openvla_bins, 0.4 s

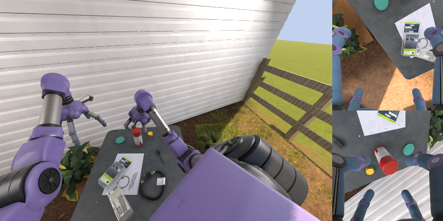R -199 107 781, -29 64 71, -54 -73 43, 106, tips 0 -62 179, 62 0 179, 0 63 178, -62 0 179. L -477 103 639, 0 80 60, 96 -18 23, 195, tips 0 110 179, 110 0 179, 0 -110 179, -110 0 179. Camera 824, 0 -80 -60

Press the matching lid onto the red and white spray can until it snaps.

done
